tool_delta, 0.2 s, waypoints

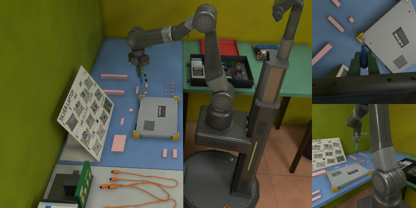R -81 977 1394, 6 99 -13, 77 -13 -62, 13. Base. Camera 1151, 0 65 76, 100 0 0

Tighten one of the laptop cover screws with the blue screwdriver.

R501502500500500445491 B500500500
